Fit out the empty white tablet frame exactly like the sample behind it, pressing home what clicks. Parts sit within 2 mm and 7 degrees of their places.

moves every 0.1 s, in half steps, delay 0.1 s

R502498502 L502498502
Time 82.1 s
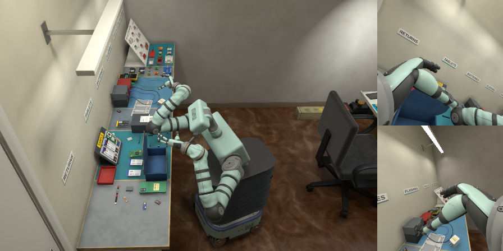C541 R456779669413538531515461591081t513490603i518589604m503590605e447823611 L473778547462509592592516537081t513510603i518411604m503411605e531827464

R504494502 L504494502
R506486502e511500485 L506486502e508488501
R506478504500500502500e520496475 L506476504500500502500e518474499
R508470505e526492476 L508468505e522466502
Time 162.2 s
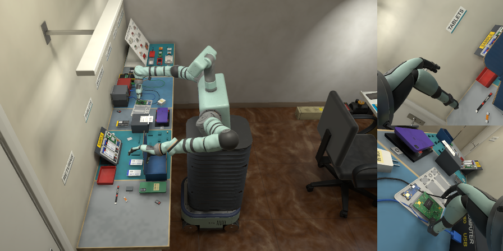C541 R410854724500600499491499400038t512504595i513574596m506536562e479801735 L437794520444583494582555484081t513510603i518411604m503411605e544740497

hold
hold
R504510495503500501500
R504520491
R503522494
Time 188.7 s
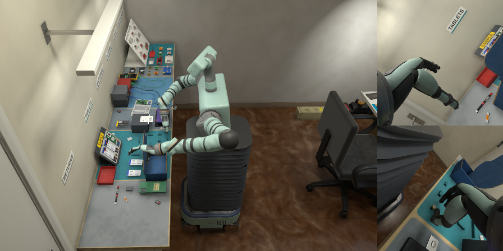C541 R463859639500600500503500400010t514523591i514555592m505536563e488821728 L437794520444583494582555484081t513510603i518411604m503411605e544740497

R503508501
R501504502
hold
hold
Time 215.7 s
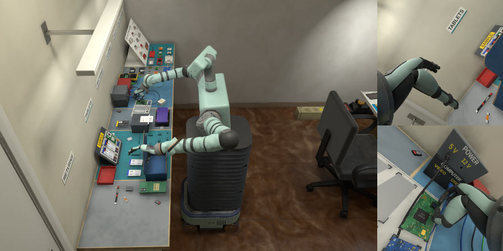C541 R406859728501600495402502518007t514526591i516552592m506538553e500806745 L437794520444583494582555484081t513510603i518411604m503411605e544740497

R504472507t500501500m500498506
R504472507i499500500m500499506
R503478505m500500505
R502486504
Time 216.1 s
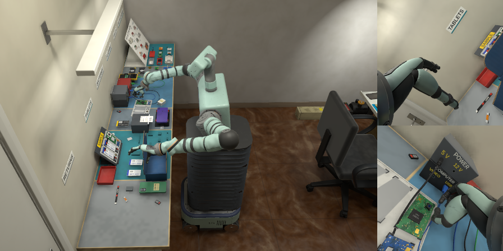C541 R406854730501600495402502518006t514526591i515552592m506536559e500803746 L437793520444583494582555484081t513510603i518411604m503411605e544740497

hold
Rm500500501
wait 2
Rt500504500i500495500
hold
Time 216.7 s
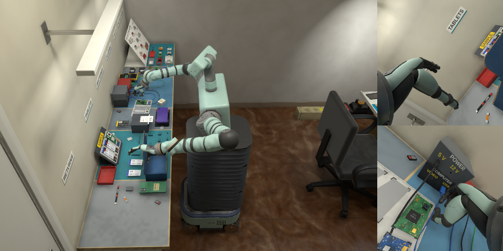C541 R406853730501600495402502518005t514526591i515553592m506536562e500803746 L437794520444583494582555484081t513510603i518411604m503411605e544740497

Rt500504500i500495500
Rt500503500
Rt500500499i500498499
Rt501502498i501496498m500500499
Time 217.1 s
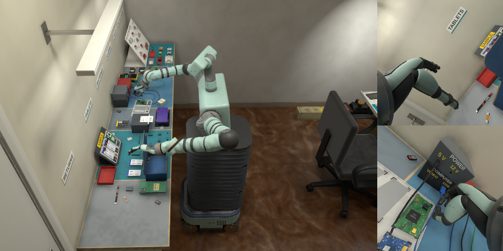C541 R406853730501600495402502518000t514531590i515547592m506536562e500803746 L437794520444583494582555484081t513510603i518411604m503411605e544740497

R502510492503504501500t500499500i500499500m499500500
R502534478508512502500t500502499i500498499
R502538478508512502500t500500501i500502501m500500501
R501522488
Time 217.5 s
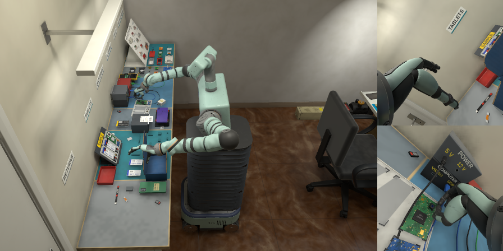C541 R406859727500600499403500524000t515532589i516545591m505536562e499807744 L437794520444583494582555484081t513510603i518411604m503411605e544740497

R503508496502494499500t500500501
R503500501502482499500
R503500501500474500500i499501501
R501500502500472500500
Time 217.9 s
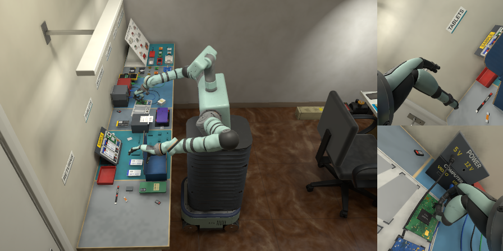C541 R406860727500600500401500515000t515532590i516547591m505536562e499807744 L437794520444583494582555484081t513510603i518411604m503411605e544740497

R501500502500478500500
R503500501498488501500
hold
R503498501500500500500t500500501
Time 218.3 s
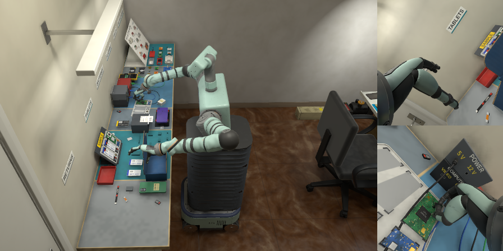C541 R406860727500600500400500502000t515532590i516547591m505536562e500805745 L437794520444583494582555484081t513510603i518411604m503411605e544740497

hold
R501496502
R501494502
R503492501i500501501
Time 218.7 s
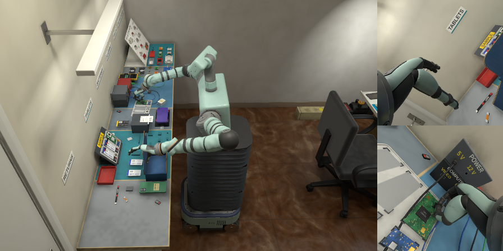C541 R406860727500600500400500502000t515532591i515547592m505536562e500805745 L437794520444583494582555484081t513510603i518411604m503411605e544740497

R502490499i500500501
R502488499i500499500
Rt500500499i500499499
hold
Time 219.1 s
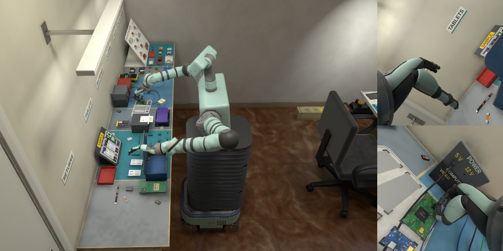C541 R406858727500600500400500502000t515532591i515547592m505536562e500804745 L437794520444583494582555484081t513510603i518411604m503411605e544740497

R501496502
hold
R502496499
hold
hold
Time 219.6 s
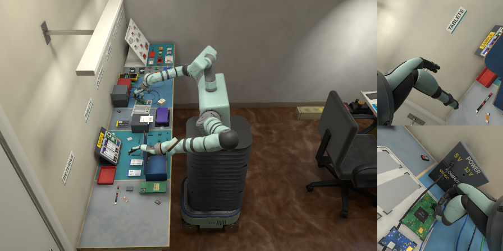C541 R406858727500600500400500502000t515532590i516547592m505536562e500804745 L437794520444583494582555484081t513510603i518411604m503411605e544740497

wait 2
R500500500
R500506500
R503510501
R503514501
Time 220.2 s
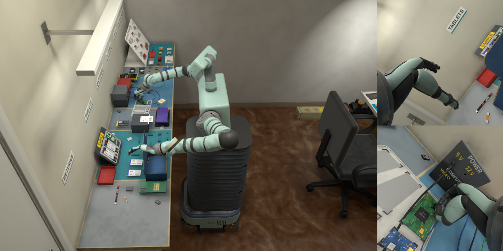C541 R406860727500600500400500502000t515532590i516547592m505536562e500805745 L437794520444583494582555484081t513510603i518411604m503411605e544740497

R502512499
R502514499i500501501
R503518501t500498501
R503522501t500501500i500499500m500500499
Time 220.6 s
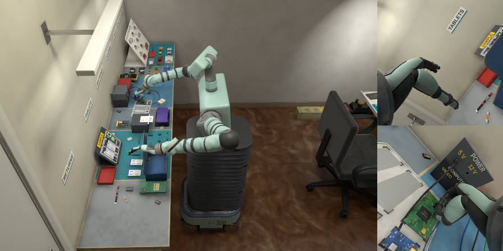C541 R406861727499600500400499502000t515533589i516545589m505536562e500806744 L438794520444582494582555484081t513510603i518411604m503411605e544740497

R503526501t501505499i501496499m500500497
R503528501t501509497i501492497
R503528501t502512495i502489495m500500497
Rm500500497
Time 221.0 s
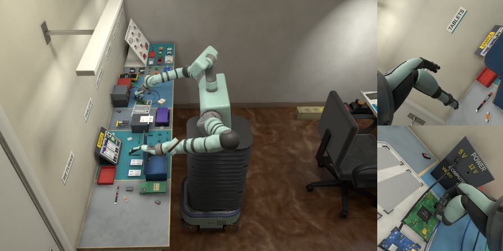C541 R406861727499600500400499503000t514535587i516544588m505536560e499807744 L438794519444582494582555484081t513510603i518411604m503411605e544740497

hold
Ri502490497m500500497
R504518503
R504506503
R504498503t502509496m500500498
